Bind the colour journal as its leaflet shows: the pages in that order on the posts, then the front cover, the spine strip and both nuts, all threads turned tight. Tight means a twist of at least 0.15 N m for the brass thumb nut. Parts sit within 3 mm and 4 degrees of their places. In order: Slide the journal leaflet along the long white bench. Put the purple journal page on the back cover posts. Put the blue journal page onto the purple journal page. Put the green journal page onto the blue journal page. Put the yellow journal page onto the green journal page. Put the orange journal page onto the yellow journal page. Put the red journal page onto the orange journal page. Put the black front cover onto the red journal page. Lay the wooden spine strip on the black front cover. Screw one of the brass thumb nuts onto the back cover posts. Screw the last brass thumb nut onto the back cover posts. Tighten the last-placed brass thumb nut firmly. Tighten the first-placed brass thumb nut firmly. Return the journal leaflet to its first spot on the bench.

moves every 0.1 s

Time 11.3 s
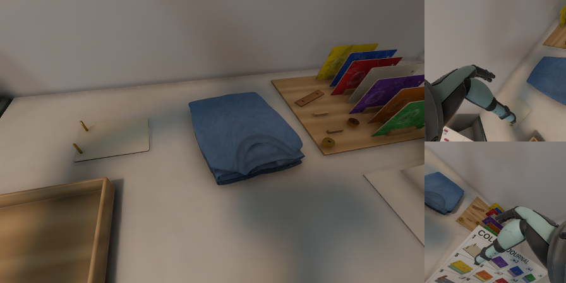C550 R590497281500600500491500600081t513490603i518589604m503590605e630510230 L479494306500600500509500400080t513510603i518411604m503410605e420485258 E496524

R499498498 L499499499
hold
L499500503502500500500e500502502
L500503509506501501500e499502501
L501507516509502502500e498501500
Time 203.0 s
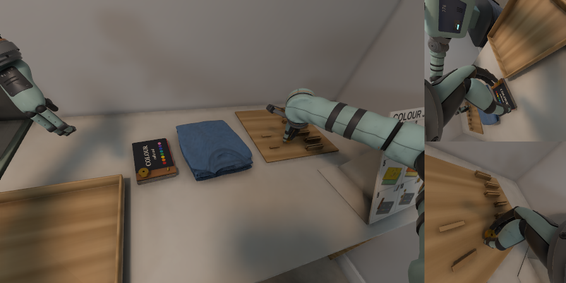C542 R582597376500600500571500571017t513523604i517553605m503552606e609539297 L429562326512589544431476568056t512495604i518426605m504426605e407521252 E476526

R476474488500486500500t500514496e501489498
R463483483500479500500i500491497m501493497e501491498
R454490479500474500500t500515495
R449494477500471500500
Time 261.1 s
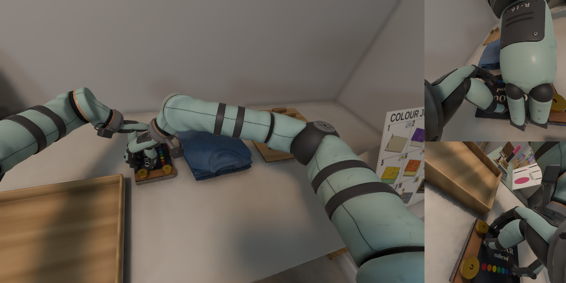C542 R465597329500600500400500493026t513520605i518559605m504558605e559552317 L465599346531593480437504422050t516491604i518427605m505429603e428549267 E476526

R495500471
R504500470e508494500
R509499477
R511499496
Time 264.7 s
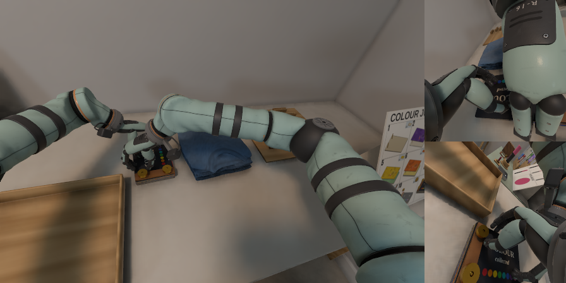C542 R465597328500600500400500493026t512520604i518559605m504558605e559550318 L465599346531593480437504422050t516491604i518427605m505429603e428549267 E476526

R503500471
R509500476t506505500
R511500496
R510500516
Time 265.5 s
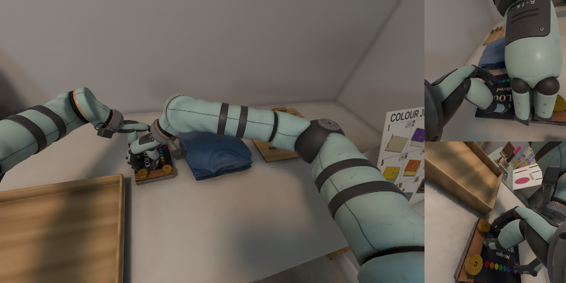C542 R467597329500600500400500493026t513520604i518559605m504558605e561550317 L465599346531593480437504422050t516490604i518427605m505428603e428549267 E476526

R489499486
R495500471
R504500470
R509500476t507505500e511495499
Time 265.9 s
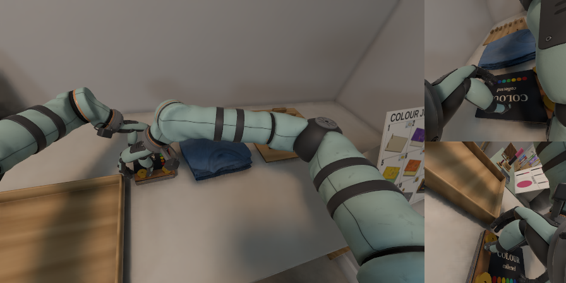C542 R465597320500600501400500494030t510516605i518559605m504558605e561549317 L465599346531593480437504422050t516491604i518427605m505429603e428549266 E476526

R511500496
R510500516t501501500
R503501529
R497501534 L501515497
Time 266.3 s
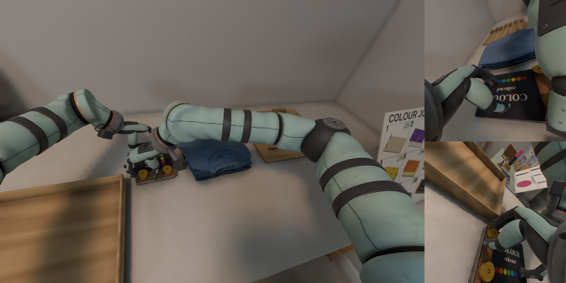C542 R469597323500600500400500493028t513520605i518559605m504562606e563549318 L464600346531593480437504422050t516490604i518427605m505428604e428550267 E476526

R491500523
R487500506
R489500486
R495500471 L501514497
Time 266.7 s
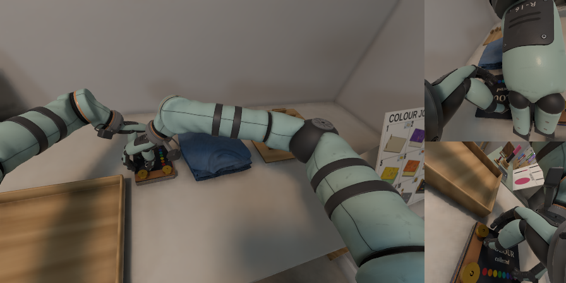C542 R464598327500600500400500493026t513520605i518559605m504558605e559550318 L465600346531593480437504422050t516490604i518427605m505428603e428550267 E476526

R503499470
R509499476t506505500
R511500497t504505499
R510501516t501502500
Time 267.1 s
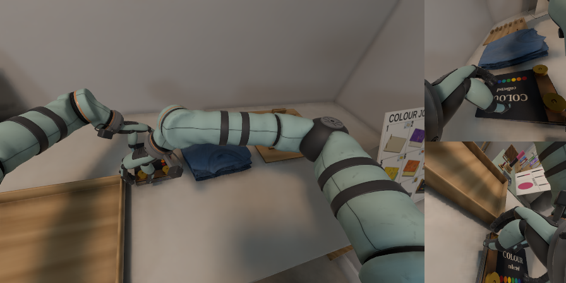C542 R468597319500600501400500494026t513520605i518559605m504558605e563549318 L465600346531593480437504422050t516490604i518427605m505428604e429550267 E476526

R504501529
R497500533
R491500523
R487500506
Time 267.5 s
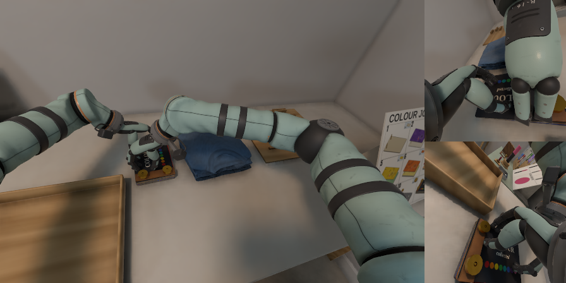C542 R467598330500600500400500493026t513520605i518559605m504558605e561550318 L465600346531593480437504422050t516491604i518427605m505429603e429550267 E476526

R489500486
R495500471
R504499470e508494501
R509499476e511494500
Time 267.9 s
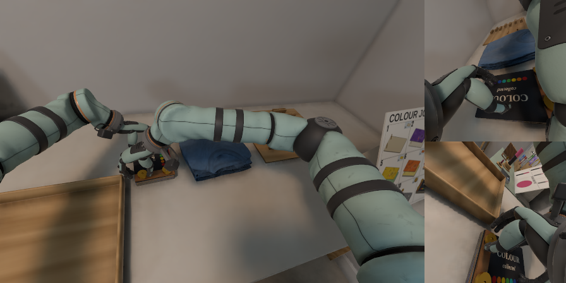C542 R465597322500600501400500494031t507514605i518559605m504558605e561549318 L465600346531593480437504422050t516491604i518427605m505429603e428550267 E476526

R510500496t504505499
R510500516t501501499
R504501529
R498501533t500499500
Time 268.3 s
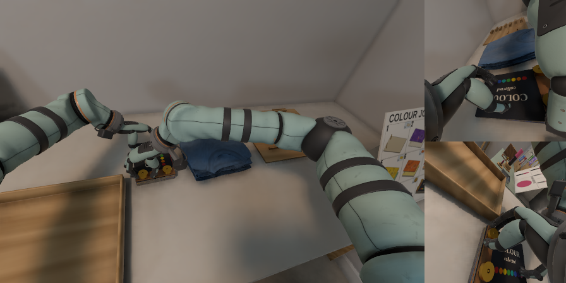C542 R468597325500600500400500493028t513520604i518561605m504561606e564549318 L465600346531593480437504422050t516490604i518427605m505428604e429550267 E476526

R497501522
R499500508
hold
hold
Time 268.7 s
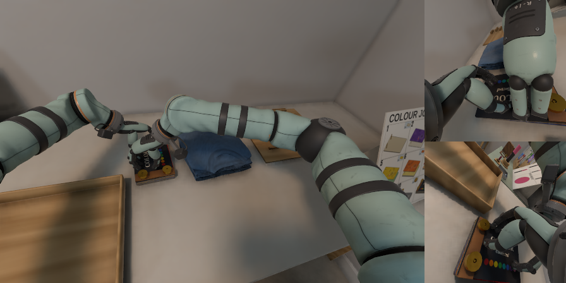C542 R468597330500600500400500493026t513520604i518559605m504558605e562549318 L465600346531593480437504422050t516491604i518427605m505429603e428550267 E476526

R493500501
R487500498
R489500485
R495500472
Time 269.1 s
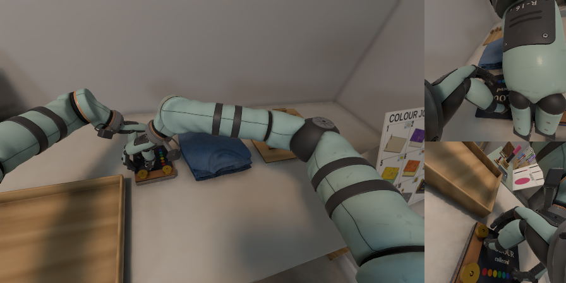C542 R464597327500600500400500494026t513520604i518559605m504558605e559549318 L465600346531593480437504422050t516491604i518427605m505429603e429550267 E476526

R504500470
R509500475
R511499496t505505500
R510500516t501502500
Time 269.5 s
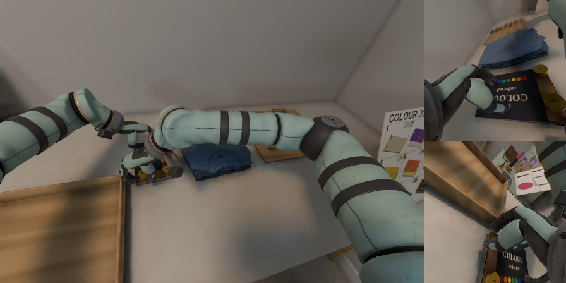C542 R467597318500600501400500494027t512519604i518559605m504558605e563548318 L465600346531593480437504422050t516491604i518427605m505429603e429550267 E476526

R504501529
R498501532
R495501512
R495500489
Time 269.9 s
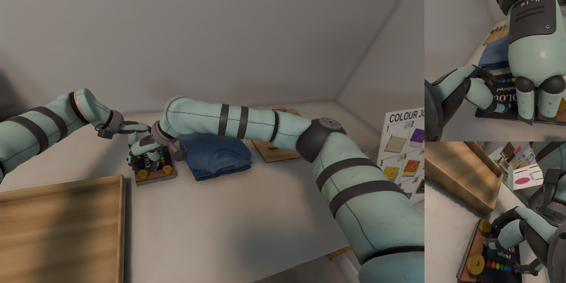C542 R468597328500600500400500494026t513520604i518560605m504559605e562549318 L465600346531593480437504422050t516490604i518427605m505428603e429550267 E476526

R497499487
R499500495
hold
hold
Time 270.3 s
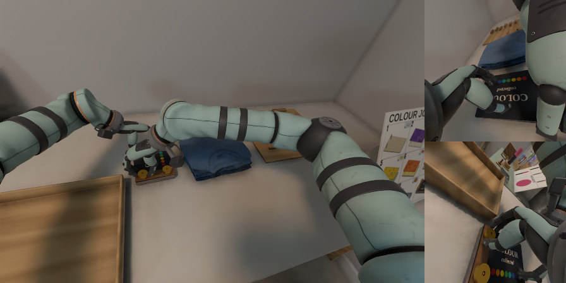C542 R467597324500600500400500494026t513520604i518559605m504558605e562549318 L465600346531593480437504422050t516491604i518427605m505429603e429550267 E476526

hold
R499501500t500504500i500496500m500495500
hold
Rt500504500m500495500
R500500501500502500500t499500500i500501500m500499500
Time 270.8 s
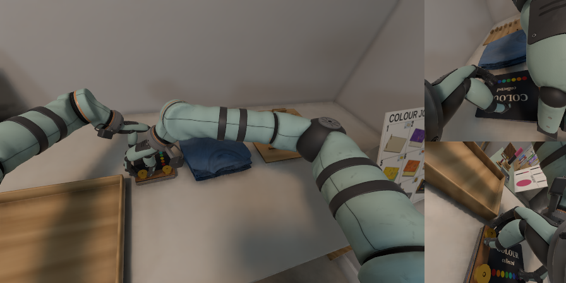C542 R467598324500600500400500494020t513522605i518556605m504554605e562549318 L465600346531593480437504422050t516491604i518427605m505429603e429550267 E476526

R500500501500510500500t501512496i500493498m500497498e501493501
R499500500500518500500t502524491i499485495m500493497
R499499500500522500500t504532486i499479492m500490495
R499499501500523500500
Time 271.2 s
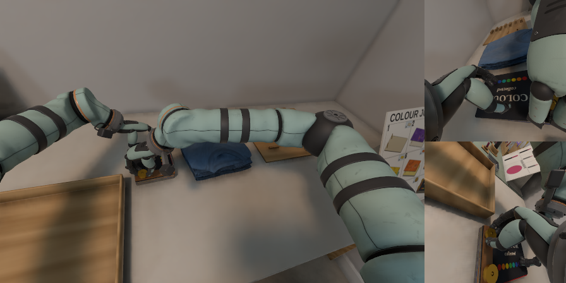C542 R467597324500600500402500521015t510525604i518554605m503552604e563545318 L465600346531593480437504422050t516491604i518427605m505429603e428550267 E476526

R499499501500523500500i499480492m501491496
R499499501500523500500t508530486m501491497
R499499501500523500500t509528488i498483493m501492497
R499499501500523500500t509521492i498489496m500494498
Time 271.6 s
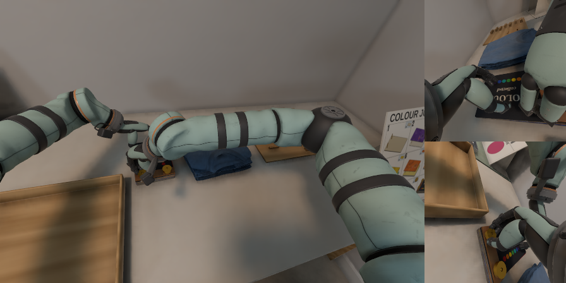C542 R467597324500600500415500553015t508525604i519553604m504552604e561543318 L465600346531593480437504422050t516491604i518427605m505429603e428550267 E476526

R499499501500523500500t510522492i498488496
R499499500500523500500t510524490i499487495
R499499500500523500500t511525490i499486495m500493497
R499499500500522500500t511524491
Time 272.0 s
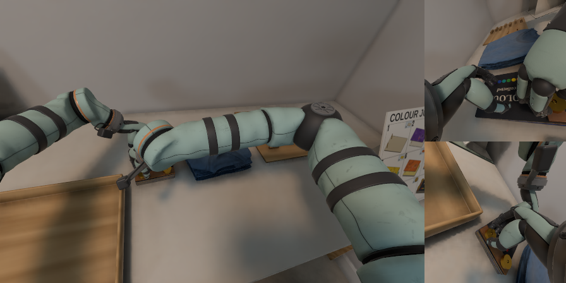C542 R467597324500600501438499578015t509525604i519553605m504552605e556542318 L465600346531593480437504422050t516491604i518427605m505429603e428550267 E476526

R499499501500514500500t511523491i498487495
hold
hold
Rt509517495i499490497m500496499
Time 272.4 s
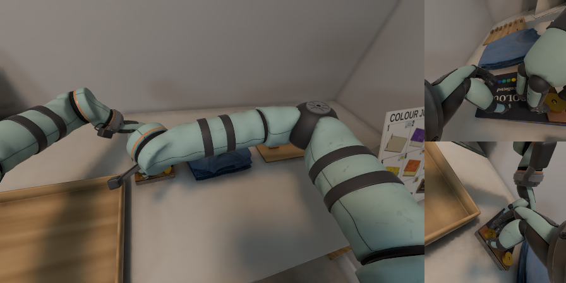C542 R467597324499600501444499583015t509525604i517553605m504552604e553541318 L465600346531593480437504422050t516491604i518427605m505429603e428550267 E476526

R499498500t503506499i500497499m500499500
Rt500499500i501500500m500501500
R499499500499497500500i500501500m500501500
R499499500499481499500t500499500i500502500m500502500
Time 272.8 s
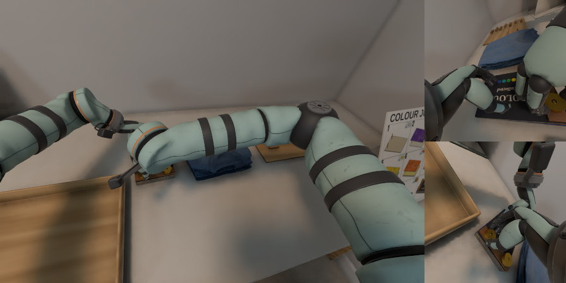C542 R467597324500600500440500580019t508522604i518555605m503554605e554541318 L465600346531593480437504422050t516491604i518427605m505429603e428550267 E476526

R500500500499464499500t501499500i500503500m500502500
R501500501499456500500t501494500i500506500m500506500
R501501501499454500500t503494500i500506500m500506500
R500501501500453501500t503496500m500505500
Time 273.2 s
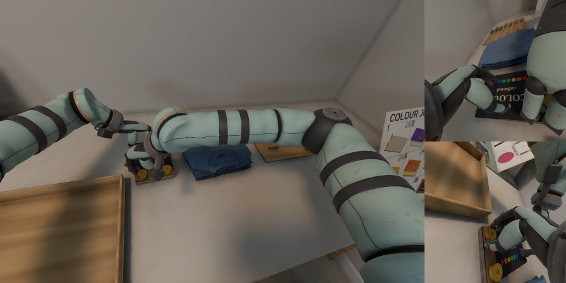C542 R467597324501600500403501526030t510517604i518561605m503559605e562544318 L465600346531593480437504422050t516491604i518427605m505429603e428550267 E476526

R499501502500457501500t503499500i500501500
R499501502499473501500
Rt501501500
hold
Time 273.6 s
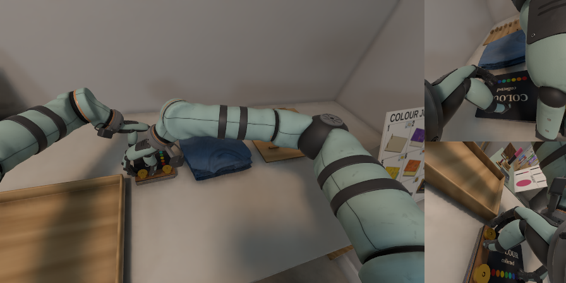C542 R467597324500600500400500494031t512518604i518561605m503561605e562547318 L465600346531593480437504422050t516491604i518427605m505429603e428550267 E476526

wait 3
Rt500505500i500495500m500495500
Rt500510500i500490500m500490500
Rt501507499i500496500m500498500
Rt500501500m500499500
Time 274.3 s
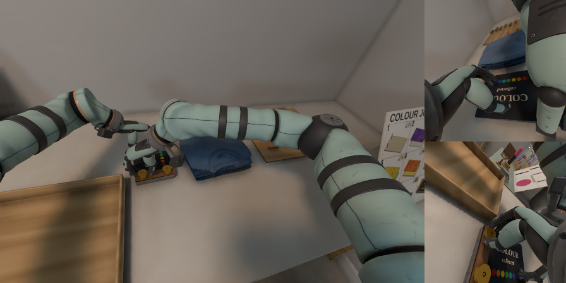C542 R467597324500600500400500494019t513523605i518555605m503554605e562547318 L465600346531593480437504422050t516491604i518427605m505429603e428550267 E476526

Rt500498500m500497500
Rt501512497i499491498m500494499
Rt503525491i499483494m500490496
Rt504533485i499478491m501490495
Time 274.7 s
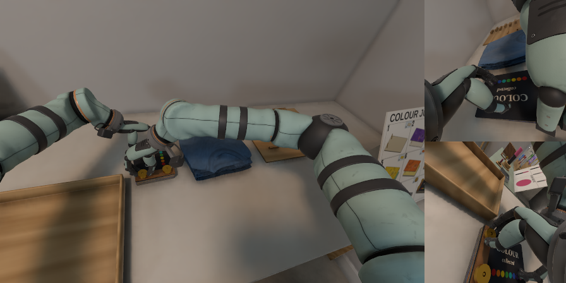C542 R467597324500600500400500494017t513524604i518554605m503552605e562547318 L465600346531593480437504422050t516491604i518427605m505429603e428550267 E476526

Rt504531486
hold
R499499500500503500500 L500513496
R499499499500510500500e501492500
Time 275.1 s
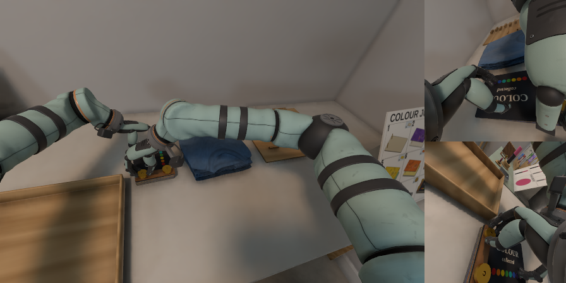C542 R467597324500600500400500496015t513525604i521553605m504551604e562547318 L465600346531593480437504422050t516491604i518427605m505429603e428549267 E476526

R499499499500515500500i496479491
R499499499500517500500
R499499500500518500500t506529487i495481492
R499499500500518500500
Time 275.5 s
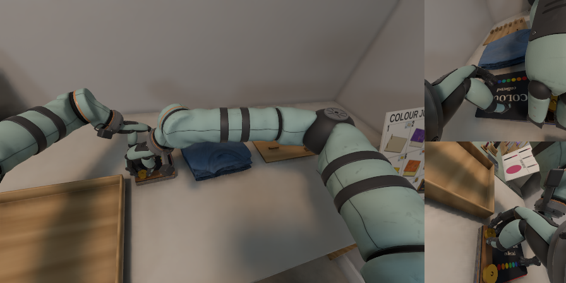C542 R467598324500600500401500517014t509525604i522552605m504552604e562543318 L465600346531593480437504422050t516491604i518427605m505429603e428550267 E476526

R499499500500517500500t509525490i496484494m500492497
R500499501500517500500t510520493i501487496m499494498
R500499501500517500500t511523492i502485495
R499500500500517500500t511524491i499484494m500492497
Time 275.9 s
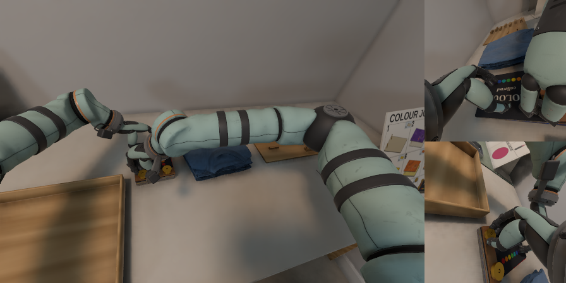C542 R467597324500600500411500545015t508525604i519553605m503552605e561542318 L465600346531593480437504422050t516490604i518427605m505428603e428550267 E476526

R499500500500518500500
R499499500500518500500t512523491m501495498
R499499500500517500500i498485494
R499500500500517499500t513522492
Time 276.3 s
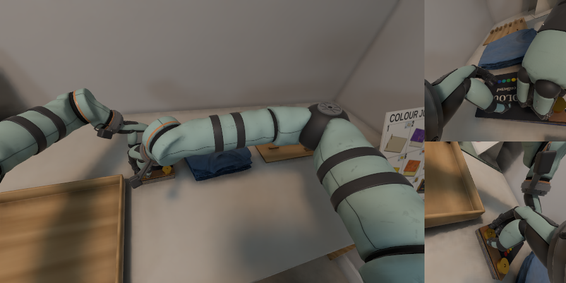C542 R467597324499600500425499566014t508525604i519553605m504551604e558541318 L465600346531593480437504422050t516490604i518427605m505428604e428550267 E476526

R499500500500518499500
R498499499500518500500
R499499500500514500500t514522491
hold
